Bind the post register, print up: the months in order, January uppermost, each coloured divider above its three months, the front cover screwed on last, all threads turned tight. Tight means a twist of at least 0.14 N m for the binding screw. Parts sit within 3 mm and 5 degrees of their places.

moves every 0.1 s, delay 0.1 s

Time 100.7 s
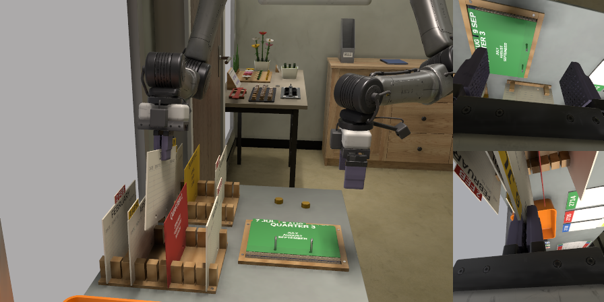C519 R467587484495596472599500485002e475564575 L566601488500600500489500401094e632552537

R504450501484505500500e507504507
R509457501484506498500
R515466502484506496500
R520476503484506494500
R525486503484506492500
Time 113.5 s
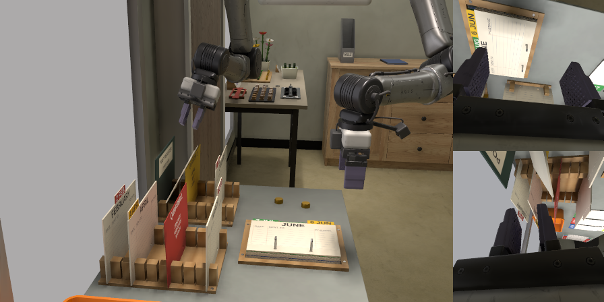C519 R477590544466586461594529483024e515562640 L566601488500600500488500401094e632552537

R508529501505499510500e494499504
R495525495504499510500e485505496
R487522492502499506500e487507491
R487520492
R490516494
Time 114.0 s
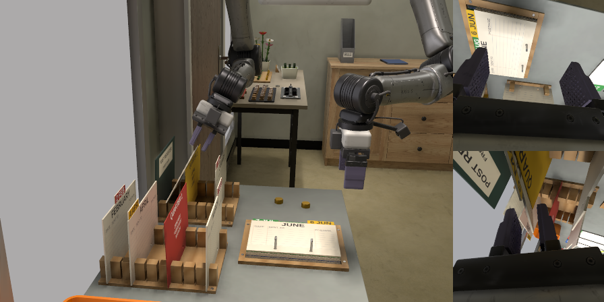C519 R480605544453582466588545488024e515562640 L566601488500600500488500401094e632552537

R493511495
R497507498
R499503499
R500500500
hold
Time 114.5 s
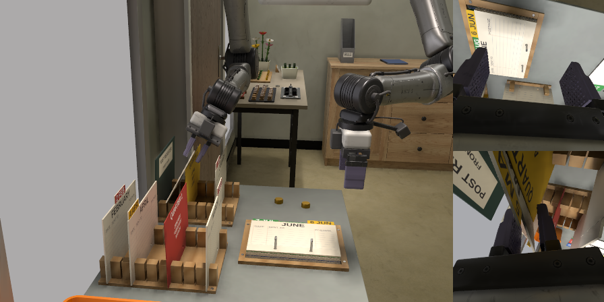C519 R477610542454582466588545488024e512564638 L567601488500600500489500401094e632552537

hold
R500499500
R499499500500500500476
hold
R499500500
hold
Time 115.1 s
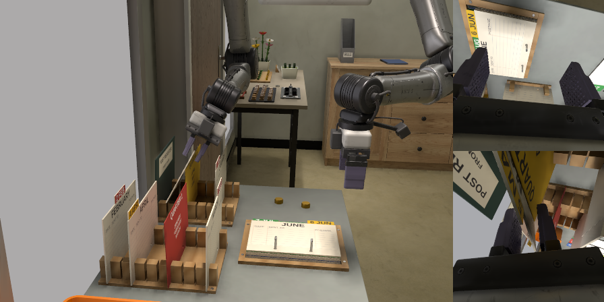C519 R477610542454582466588545488024e512564638 L567601488500600500489500401094e632552537

hold
hold
hold
hold
hold
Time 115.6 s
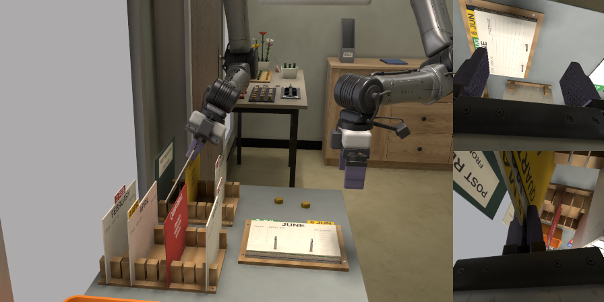C519 R476610542453582466588545488003e512564638 L566601488500600500489500401094e632552537

R501499500
R501497500
R501490500500500498500
R501481500500500497500
R499471500500500494500
